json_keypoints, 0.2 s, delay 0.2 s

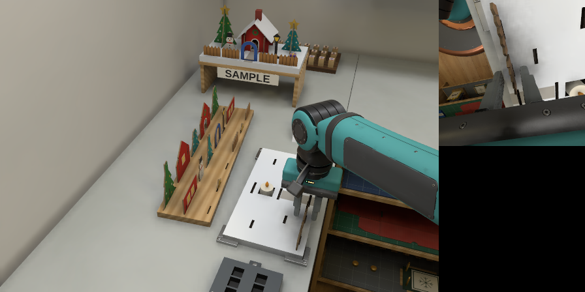R 322 -81 862, 0 0 -100, 87 50 0, 26. Camera -29 444 1497, 62 -51 -60, -64 -77 -1
{"arm": {"points": [322.0, -80.7, 982.1, 302.3, -92.6, 862.1, 342.6, -69.6, 862.1]}}

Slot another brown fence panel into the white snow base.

{"arm": {"points": [322.1, -80.7, 1000.4, 302.6, -92.6, 880.4, 342.8, -69.6, 880.5]}}
